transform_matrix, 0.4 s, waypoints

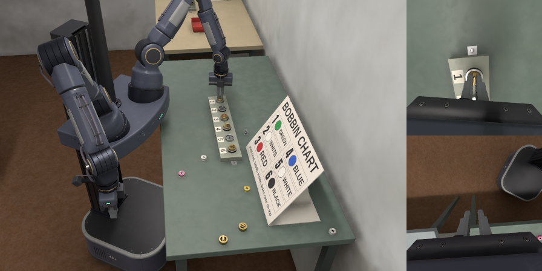R 308 -480 163, 0 0 -100, -50 86 0, 15. L 316 403 56, 0 0 -100, 94 35 0, 5. Base. Camera 890 -1094 1155, -31 70 -65, 91 41 0
right matrix: -0.864 -0.504 -0.004 0.308 -0.504 0.864 0.001 -0.480 0.003 0.003 -1.000 0.163; gripper: 0.015
left matrix: -0.349 0.937 0.000 0.316 0.937 0.349 0.002 0.403 0.002 0.001 -1.000 0.056; gripper: 0.005
base: 0.000 0.000 0.000

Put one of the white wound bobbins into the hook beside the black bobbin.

right matrix: -0.872 -0.489 0.006 0.305 -0.489 0.872 0.003 -0.482 -0.007 -0.001 -1.000 0.162
left matrix: -0.369 0.930 0.000 0.316 0.930 0.369 0.003 0.403 0.003 0.001 -1.000 0.061; gripper: 0.015
